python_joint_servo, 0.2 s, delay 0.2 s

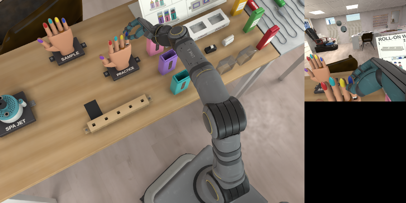R joints 17 25 -9 90 -102 -34 154, 636 -116 215, 46 64 -61, 81 -58 0, 10, tips 13 27 105, 18 49 106, 3 49 106. Torso joints 495. Base. Camera 177 239 1061, 24 -27 -93, -69 -73 3
arm.servo_j([0.299, 0.442, -0.163, 1.564, -1.780, -0.597, 2.686])
arm.gripper.move(0.010)
arm.move_thumb(0.013, 0.027, 0.105)
arm.move_index(0.018, 0.049, 0.106)
arm.move_middle(0.003, 0.049, 0.106)
torso.move(0.495)
base.move(0.000, 0.000, 0.000)

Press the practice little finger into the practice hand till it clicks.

arm.servo_j([0.314, 0.456, -0.150, 1.571, -1.732, -0.593, 2.629])
arm.gripper.move(0.000)
arm.move_thumb(0.013, 0.031, 0.104)
arm.move_index(0.018, 0.046, 0.105)
arm.move_middle(0.004, 0.047, 0.106)
